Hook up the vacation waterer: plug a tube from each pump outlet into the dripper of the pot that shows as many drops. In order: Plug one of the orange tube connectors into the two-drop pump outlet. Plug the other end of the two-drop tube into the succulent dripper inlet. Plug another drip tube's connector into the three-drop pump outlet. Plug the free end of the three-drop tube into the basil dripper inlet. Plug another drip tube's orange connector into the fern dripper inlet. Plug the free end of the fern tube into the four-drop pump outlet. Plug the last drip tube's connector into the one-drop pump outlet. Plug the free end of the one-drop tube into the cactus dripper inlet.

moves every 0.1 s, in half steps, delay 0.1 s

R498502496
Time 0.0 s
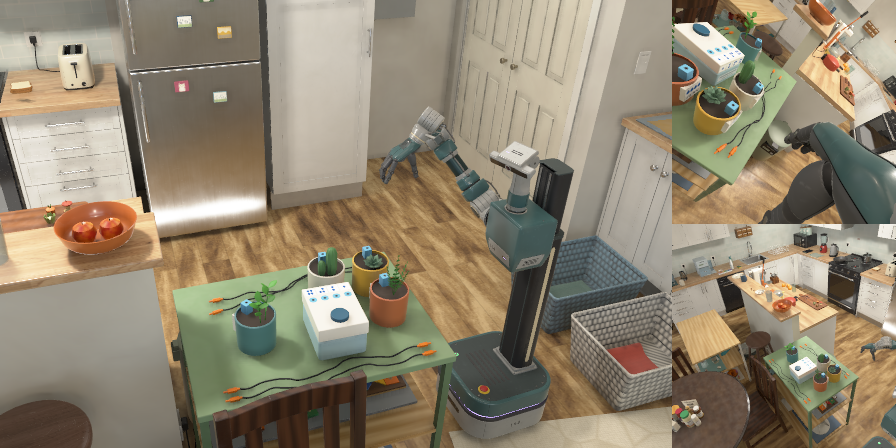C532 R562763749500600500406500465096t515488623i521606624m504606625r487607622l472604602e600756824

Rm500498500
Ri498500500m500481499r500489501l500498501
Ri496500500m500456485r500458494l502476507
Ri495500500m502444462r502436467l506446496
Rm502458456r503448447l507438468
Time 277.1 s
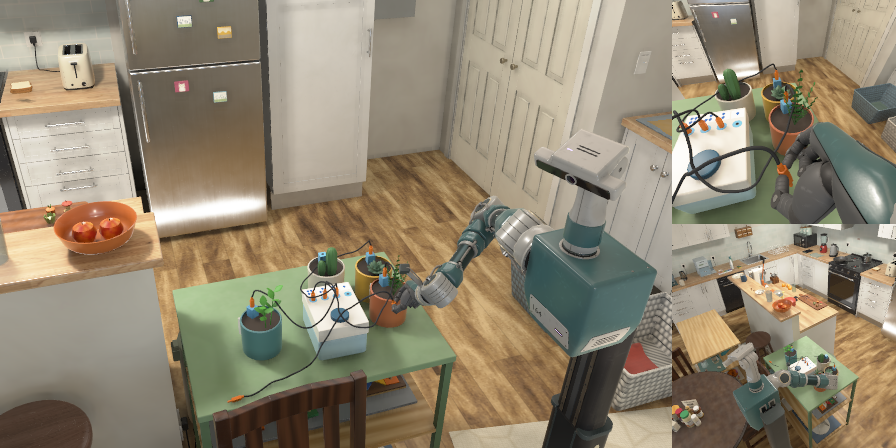C532 R546790609441580510524506597002t518535607i518557608m507545562r489543556l478542551e623738643

R456462568521522521500t503522486i505480486e485580451
R458474566519526519500t503524483i505478483e471584444
R463494554515528517500t504527480i506476480e458586436
R468512542511528517500t505529478i507474478e448582429
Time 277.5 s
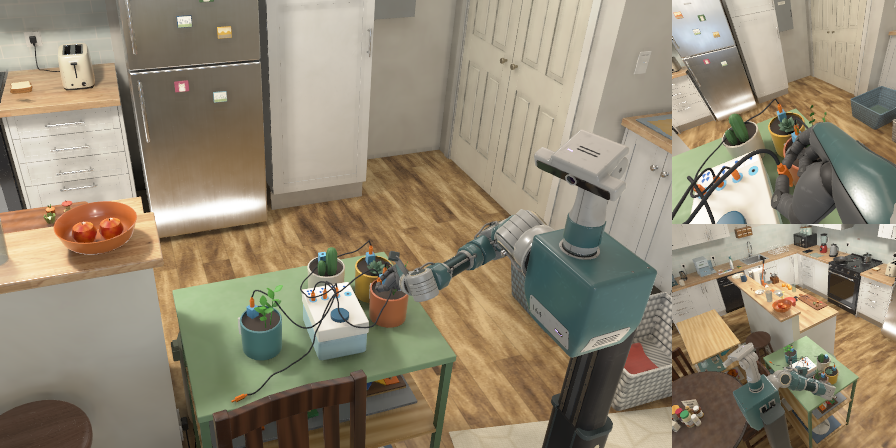C532 R535782624433567532540497592002t517535607i518558608m507545562r489543556l478542551e628753634

R474526529507528516500e446576427
R483532517503526514500e446566429
R487534511501522512500e450558431
R491532510499516510500t504525481i506476481e456550433
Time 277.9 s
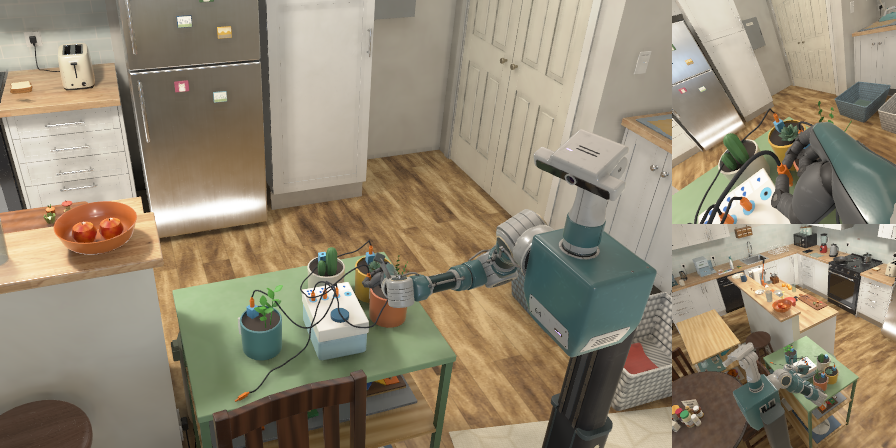C532 R528786632435556551560498580001t518535607i518558608m507545562r489543556l478542551e623770617

R498532508500510506500t503521485i505479485m500501498r500501498l500501499e463540440
R502530504500506502500t501517489i504483489l500501498e467532448
R504518500t500514491i503486491r500501499l500500499e468520466
Rm500499501
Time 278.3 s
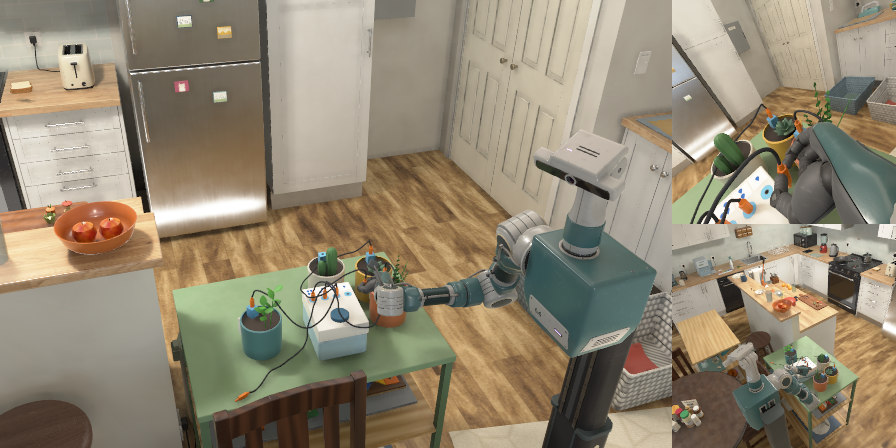C532 R526792634437554555566500575002t519535607i518557608m507546561r490544554l478543549e623775608

hold
Rr500500501l501499501
hold
hold
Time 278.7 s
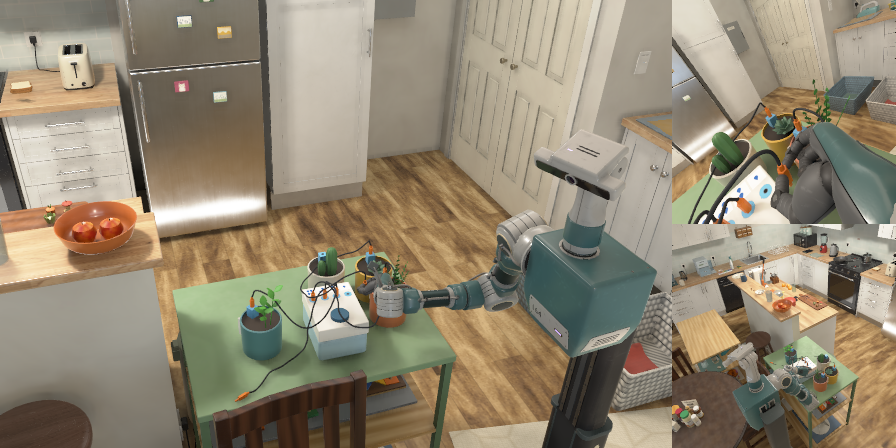C532 R526793634437554555566500575001t518535607i519558608m507545562r490544555l478542550e623775608

R504502498
hold
R504502498
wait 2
R487504513502500500500e453512479
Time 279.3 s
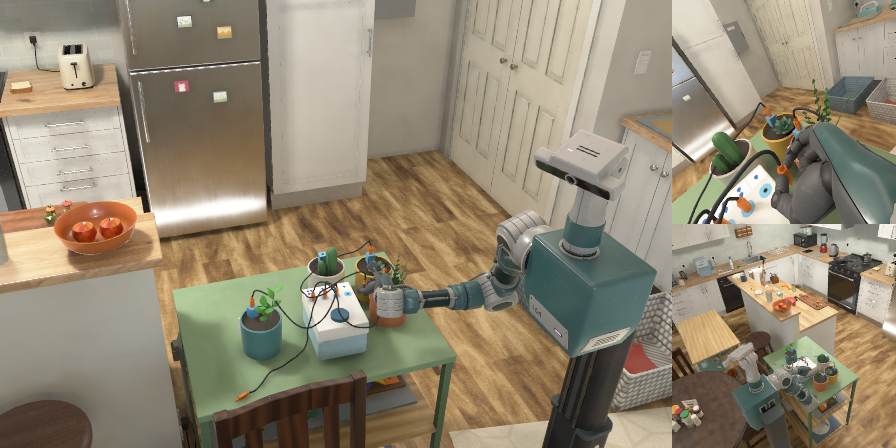C532 R526793634437554555566500575002t518535607i519558608m507545562r490544555l478542550e623775608

R470508528504500500500e442518469
R462510532504500500500e436518464
R464512528t502517489i503484489m500500501r500499500e436514464
R475518521502500500500t502520487i504481487e441508475
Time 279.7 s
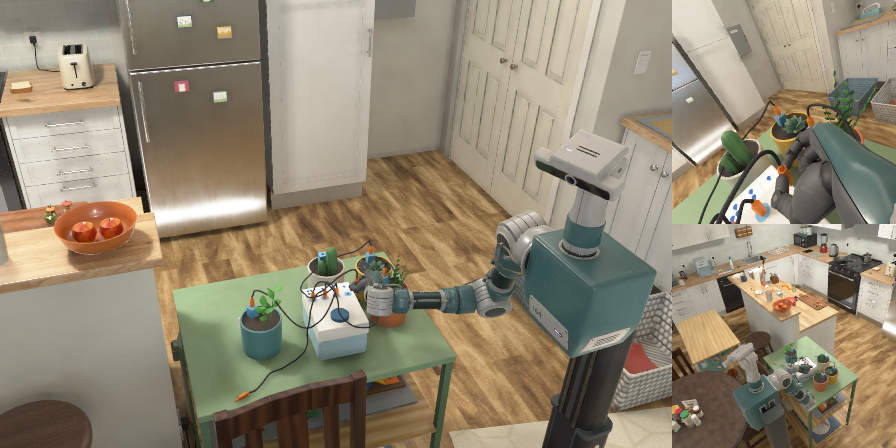C532 R519794639437553557566498575001t518535607i519558608m507545562r490544555l478542550e619778604

R487524513t503523484i505479484
R496524508t503522485
R502522502t502518488i504482488m500500499r500501499l500501500
R504514498t502514491i503486491
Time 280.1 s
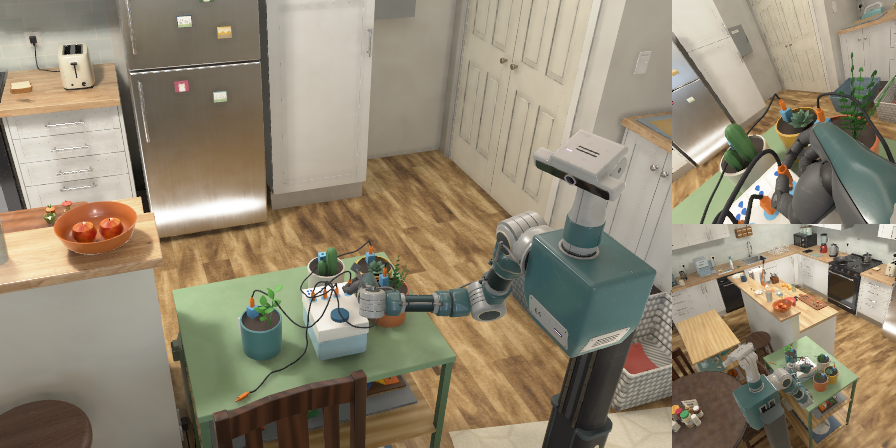C532 R516799642437553557566497575001t518535607i518558608m507545563r490543556l478542550e615779602

R504504498500500500500
hold
hold
hold
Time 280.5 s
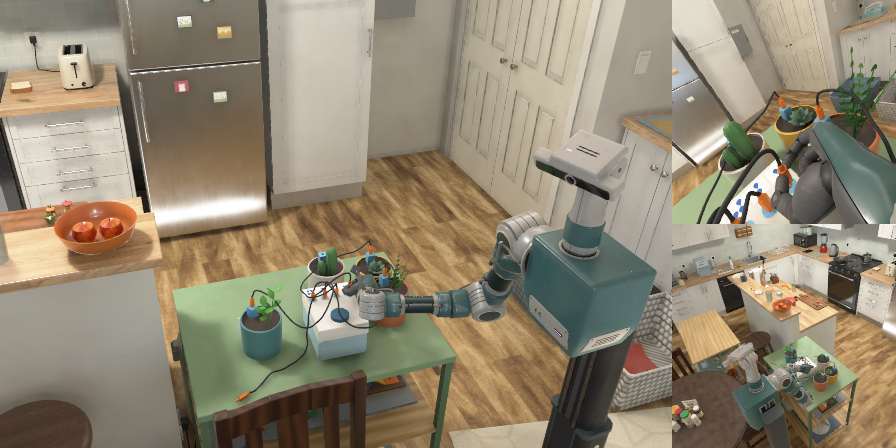C532 R516800642437553557566497575002t518535607i519557608m507545562r490544555l478543550e615779601

hold
R504504500500500498500
R504506502498500496500
R504508504
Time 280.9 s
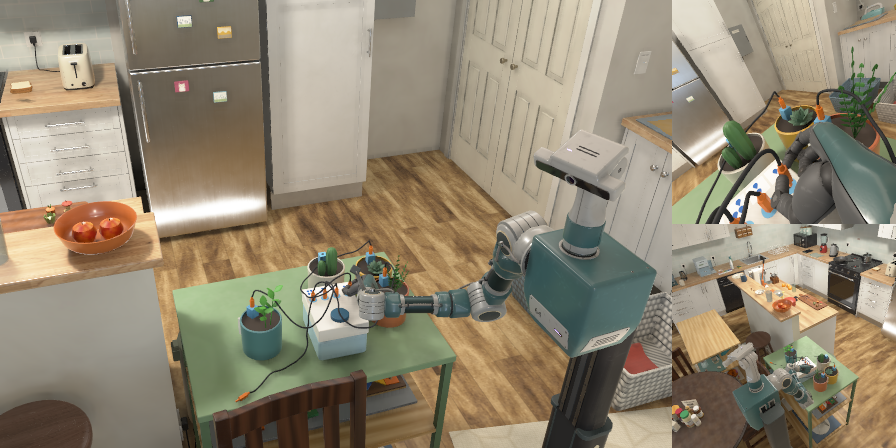C532 R516800643438554557566496575002t518535607i519557608m507545562r490544555l478543550e615779601

R502508506
R502508504
R502506504
R502506504
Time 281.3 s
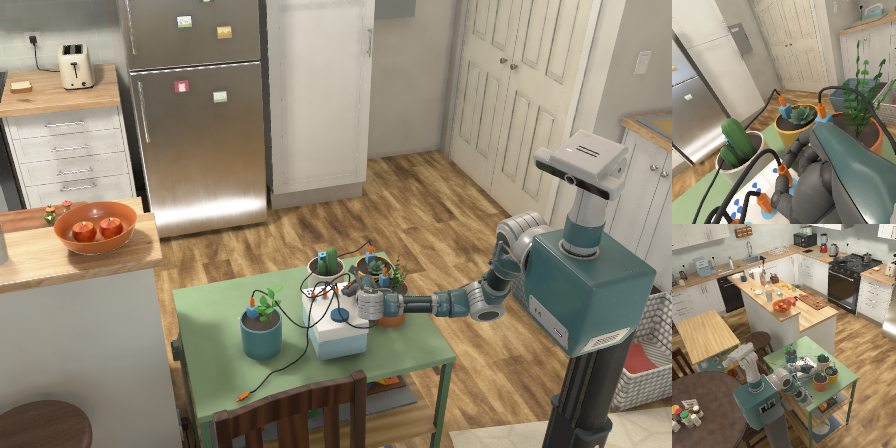C532 R515802644438554557566496575002t518535607i519557608m507545562r490544555l478543550e614779601

R502506504
R502508500502500498500
R504508498
R506510496500500500500t502516491i503485490m500500501r500500501l501499501
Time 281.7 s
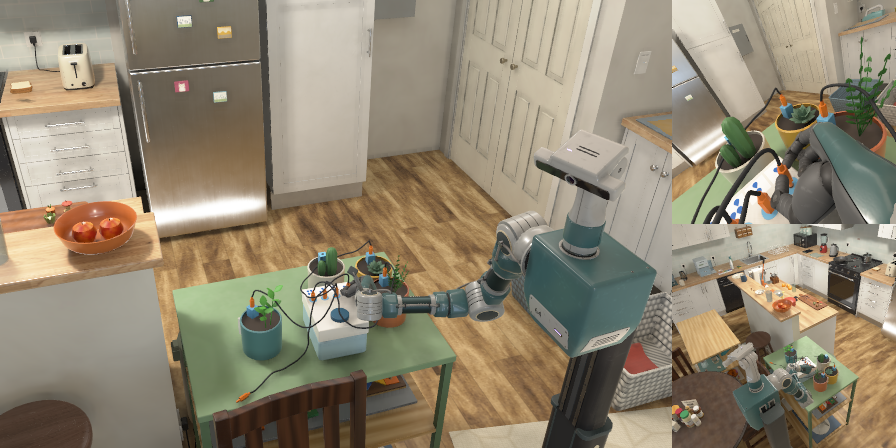C532 R515803644439554557566495575002t518535606i519557608m507545562r490544555l478543550e614779601

R506514498498500502500t501516491
R506516498t502519489i504483488
R504518498t502522486i504480486
R504516498t502524484i505478484
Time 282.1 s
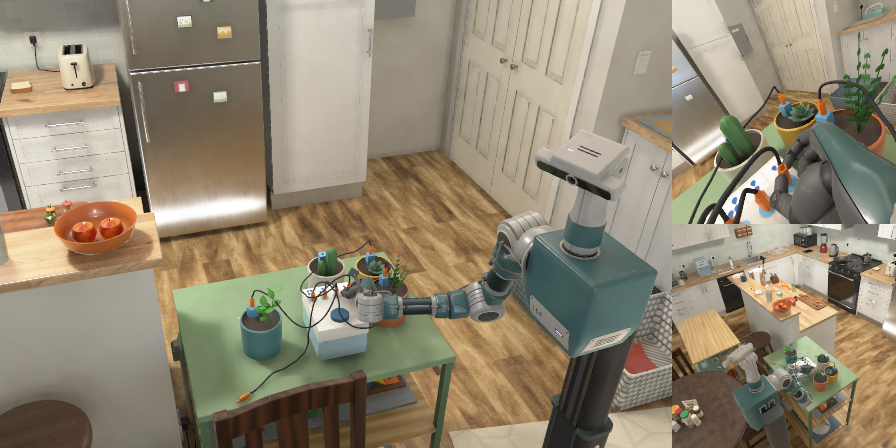C532 R515804644438554557566496575002t519535606i518557608m507545563r490544556l478542551e614779601

Rt502527481i506476481
Rt503529478i506474478
hold
hold
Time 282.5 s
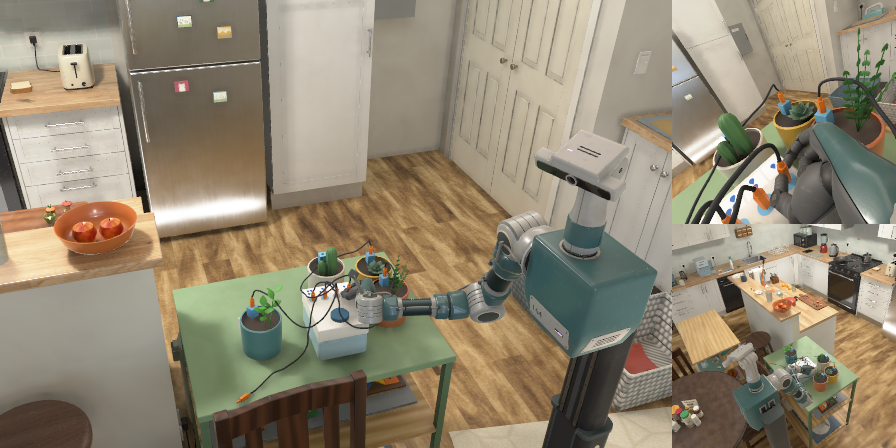C532 R515805644438554557566496575001t519535606i519558608m507545563r490544556l478542551e614779601

hold
hold
hold
hold
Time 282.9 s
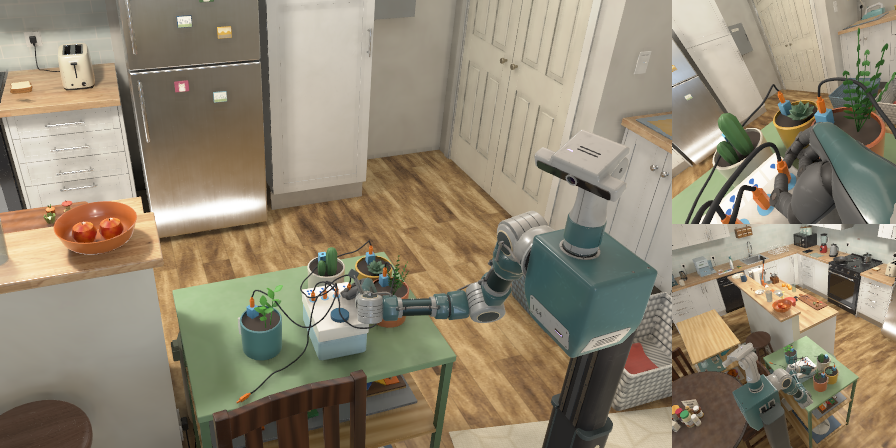C532 R515805644438554557566496575001t520536607i519558608m507545563r490544556l478542551e614779601

hold
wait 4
R502510500495500488500
R498512500489500475500
R500512500491500481500
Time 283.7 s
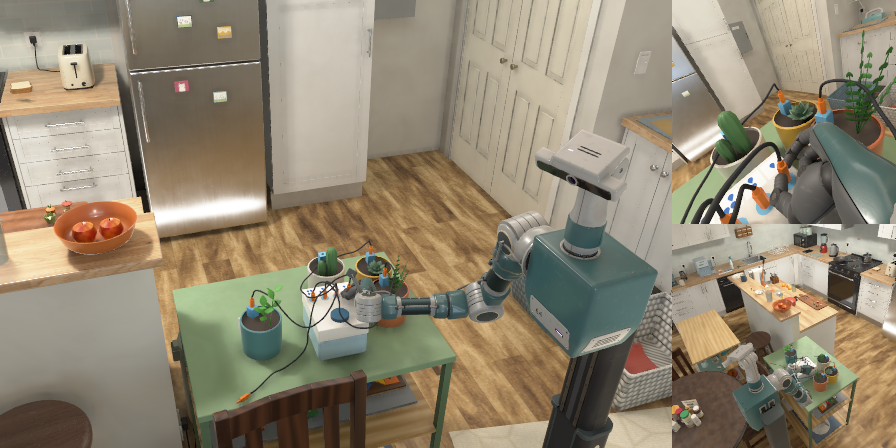C532 R515806644442559556566493575001t520536607i519558608m507545563r490544556l478542551e613779601

hold
R506512498500500502500
R506514498504500506500t501527479i506473477
R506514496502500506500
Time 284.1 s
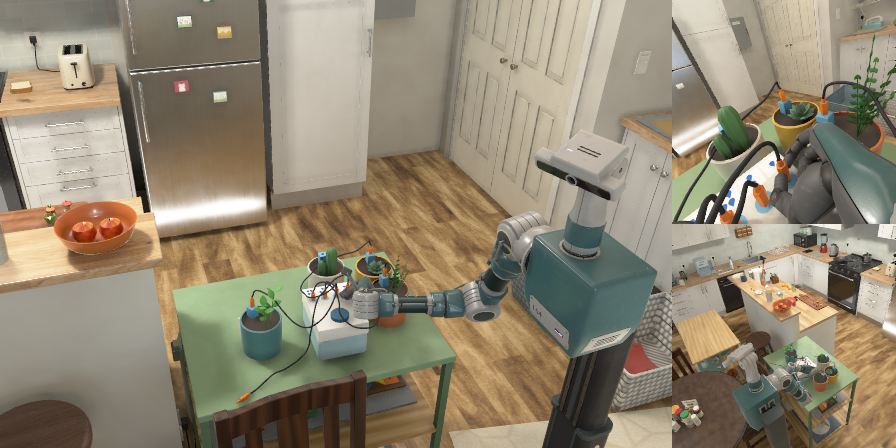C532 R514806644444562555565492575001t520536607i519558608m507545563r490544556l478542551e611779601

hold
hold
R504508498t500522485i504478484
R504504498t500508496i501491496
R504502500496498496500t500499500i500501500e468496500
